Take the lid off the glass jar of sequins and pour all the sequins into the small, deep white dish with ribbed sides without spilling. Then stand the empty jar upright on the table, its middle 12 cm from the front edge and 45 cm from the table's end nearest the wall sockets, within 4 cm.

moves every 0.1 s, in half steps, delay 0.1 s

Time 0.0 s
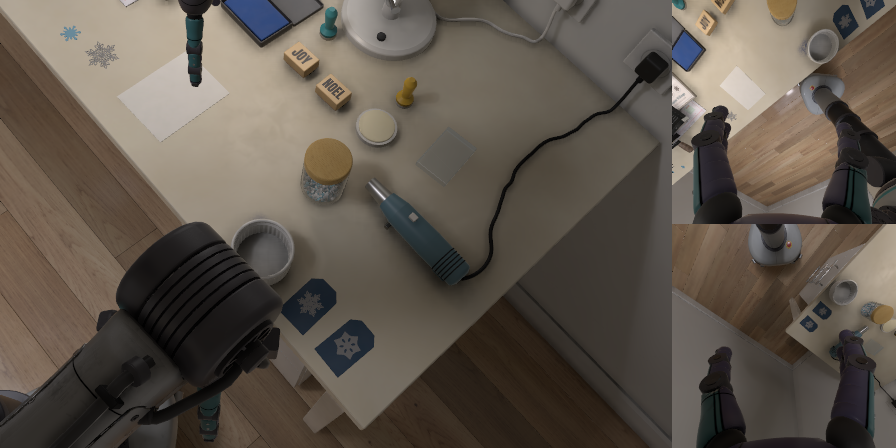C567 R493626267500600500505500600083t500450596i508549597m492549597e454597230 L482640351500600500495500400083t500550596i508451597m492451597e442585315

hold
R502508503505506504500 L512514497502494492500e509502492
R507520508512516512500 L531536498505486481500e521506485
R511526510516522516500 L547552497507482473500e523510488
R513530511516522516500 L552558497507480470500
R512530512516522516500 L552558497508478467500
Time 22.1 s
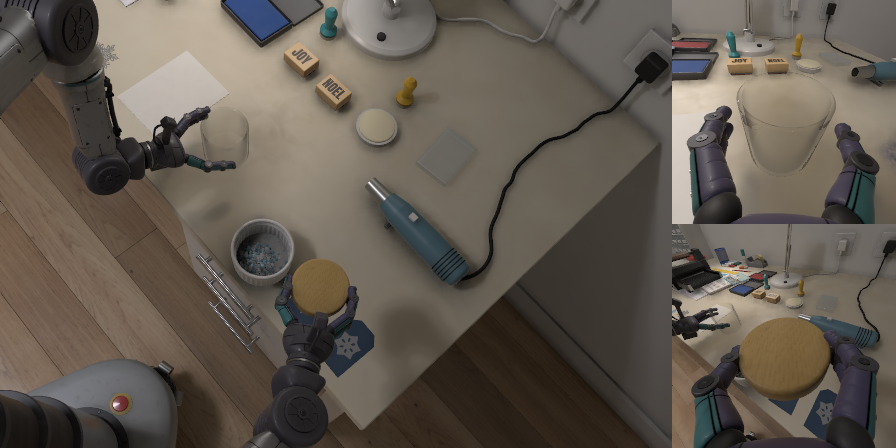C567 R518686299521534592597501478063t500463596i508537597m492537597e473650223 L480716364585528545547500412083t500549595i508452597m492452597e439652361

R500510512500514500500 L480442456500516516500
R499510510500514500500 L518444456502522522500e392478514
R501512509500514500500 L540446457503526524500e423484504
R502512511502514499500 L543448460504528526500
R500510512502514499500 L545450462502528527500
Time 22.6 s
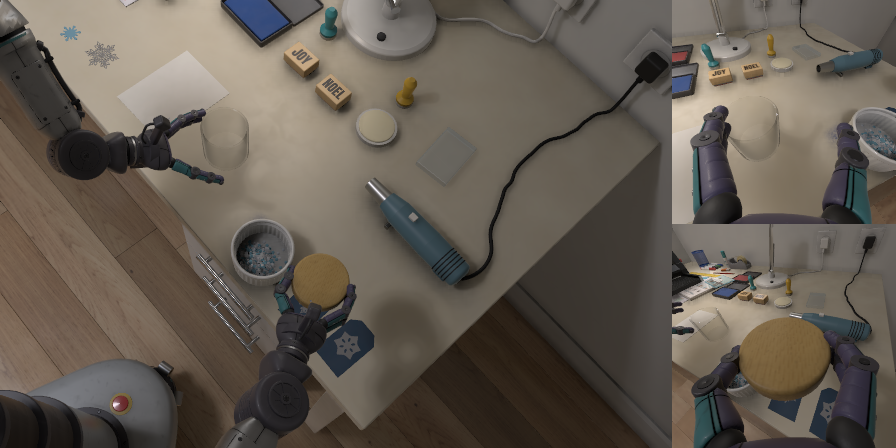C567 R518689302532534588594501465063t500463596i508537597m492537597e473653223 L481701352585543532531508405083t500550596i508451597m492451597e416645366

R499510510500514500500 L545452462501528525500
R501512509500514500500 L545460462501528525500
R502512511500516500500 L545470462502528527500
R500510512500516500500 L545480462502528527500
R500510512500514500500 L545486462502528527500
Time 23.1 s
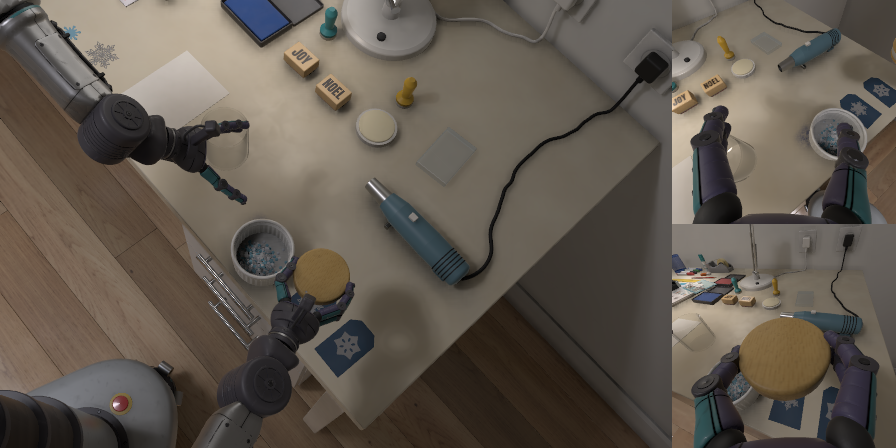C567 R518692305544534583588501453063t500463596i508537597m492537597e471658225 L493691342578562511503514401083t500550596i508451597m492451597e416642366

R500512512500514500500 L545488462502526527500
R501512509500514500500 L543490460502526527500
R499510510500514500500 L543490460500526528500
R501510509500514500500 L545488462499528526500
R502510511500514500500 L545488462501528525500
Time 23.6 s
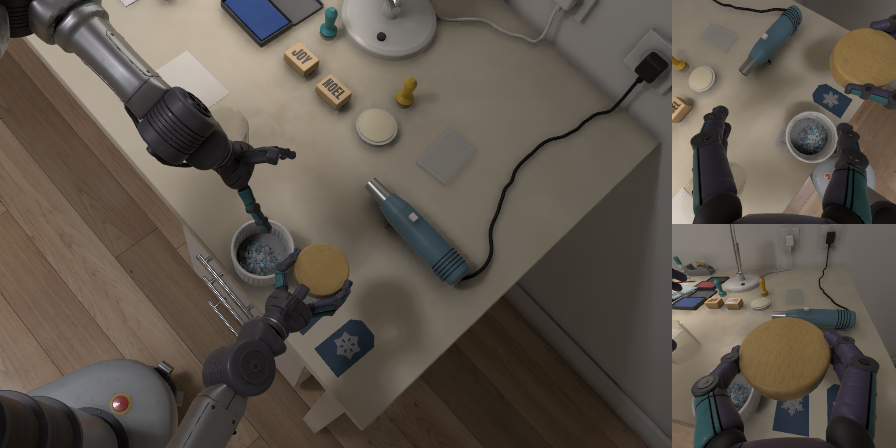C567 R519695308555534577581501442063t500463596i508537597m492537597e468664229 L505688331561579495476512404083t500550596i508451597m492451597e432642364

R501510509500512500500 L543488460502526527500
R499506505500508500500 L543488460502526527500
L545488462502526527500
L545490462501526525500
L539490465500524523500
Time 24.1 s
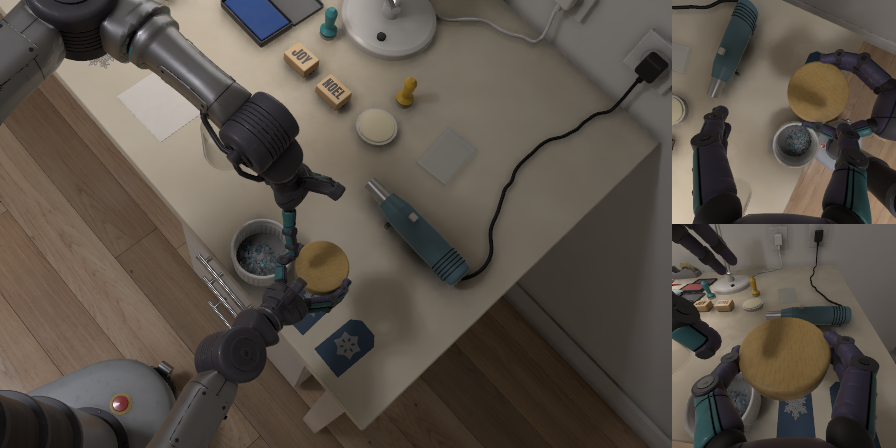C567 R519697309560534572577501436063t500463596i508537597m492537597e465668233 L518685320535592483449503414083t500550596i508451597m492451597e454639354

L523492477499516514500
L507496491500506504500
L500500500
hold
L499502498t500498500i500502500m500502500
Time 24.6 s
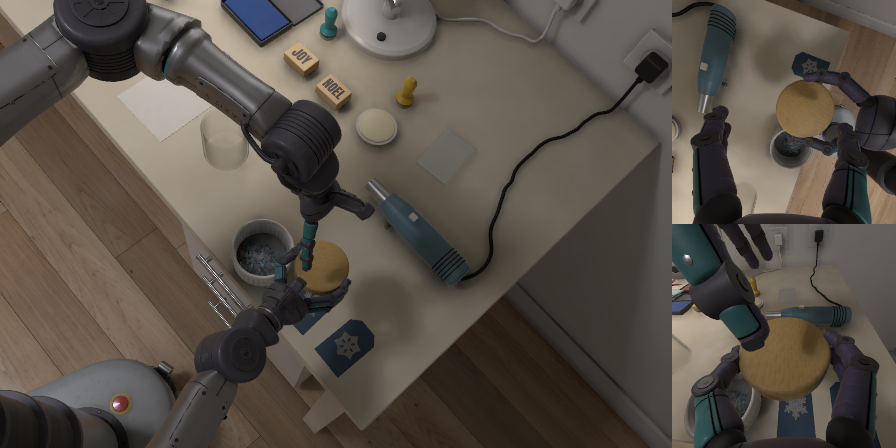C567 R519697309560534572577501436063t500463596i508537597m492537597e465668233 L521684317528594480443500418083t500550596i508451597m492451597e459638350

L496512489t500496501i500503501m500503501
L492524479t500489504i500509503m500509503
L492532475499500498500t500499500i500501500m500501500
L493532476t500494501i500505501m500505501
L494528483t500489502i500509502m500509502
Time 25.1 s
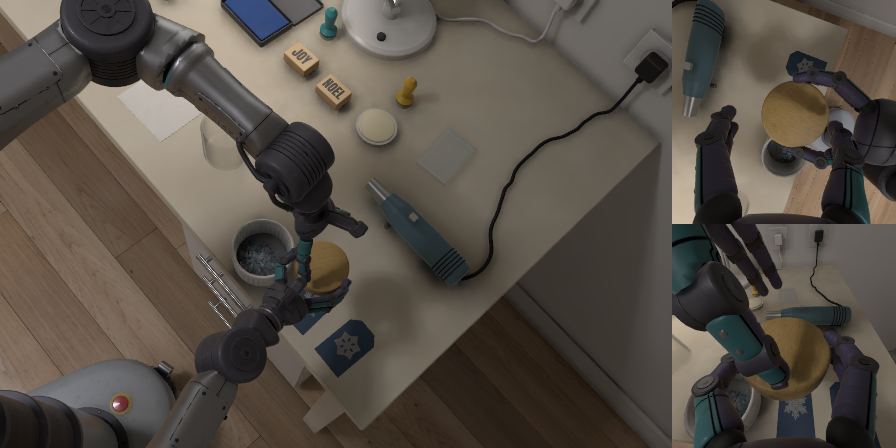C567 R519697309560534572577501436063t500463596i508537597m492537597e465668233 L519690313529594480443500418076t500544598i508456598m492456598e460640350

L497528488t500503499i500498499m500498499
L500524493t500507497i500495498m500495498
L501520495t500510496
L501512497t500505498
hold
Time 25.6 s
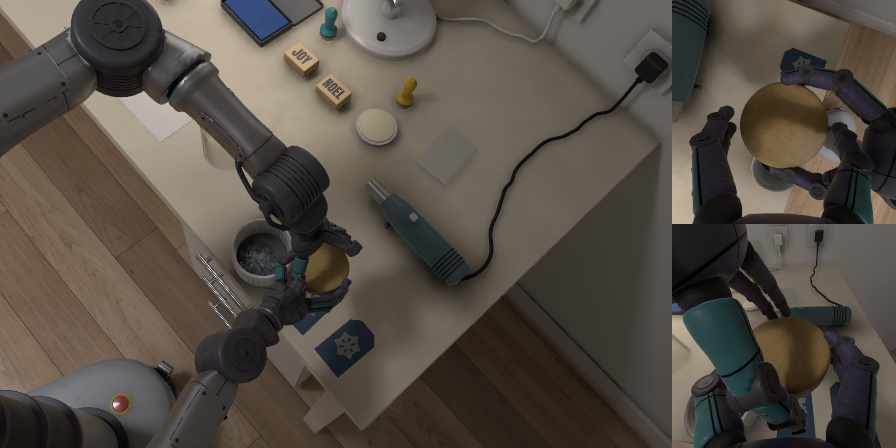C567 R519697309560534572577501436063t500463596i508537597m492537597e465668233 L519696310529594480443500418081t500547596i508454597m492455597e462642348

Lt500500501
Lt500499500
Lt500497500i500502500m500502500
Lt500495500i500505500m500505500
Lt500495500i500505500m500505500
Lt500496500i500505500m500505500
Lt500497500i500505500m500505500
Lt500497500i500505500m500505500
Li500505500m500505500
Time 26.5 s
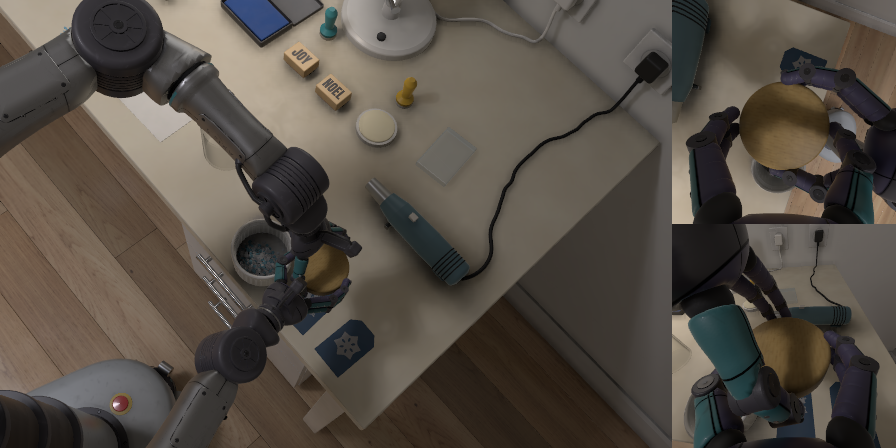C567 R519697309560534572577501436063t500463596i508537597m492537597e465668233 L519696310529594480443500418069t500541596i508461597m492461597e462642348

Lt500497500i500505500m500501500
Lt500497501i500503501m500503501
Lt500488501i500509501m500510501
Lt500479500i500516500m500518500
Lt500477499i500518499m500519499
Lt500476498i500520499m500520499
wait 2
Rt500518499i500485500m500485500
Rt500501500i500500501m500500501
Rt500499500i500501500m500501500
hold
